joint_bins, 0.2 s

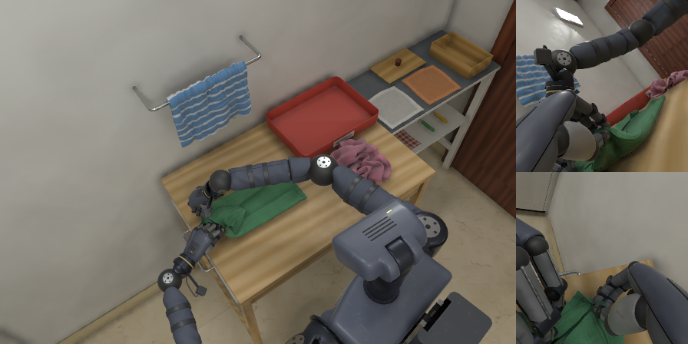R joints 91 -1 -93 53 79 -59 26, 664 96 852, -7 -5 -100, 84 53 -9, 0, tips 16 46 121, 21 58 125, 4 57 125, -13 51 122, -28 53 110. L joints 37 40 -34 85 138 -59 -80, 554 111 873, 13 -81 -57, -10 56 -82, 0, tips 16 -49 121, 21 -61 126, 3 -54 124, -12 -51 121, -27 -53 109. Torso joints 557. Base. Camera -59 385 2099, 47 -35 -81, -68 -73 -8

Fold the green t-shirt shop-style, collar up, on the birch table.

129 133 132 131 131 129 119 0 128 128 128 128 127 128 128 128 128 128 128 128 128 128 128 132 130 125 132 124 130 135 0 128 128 128 128 128 128 128 128 128 128 128 128 128 128 128 128 128 128 128
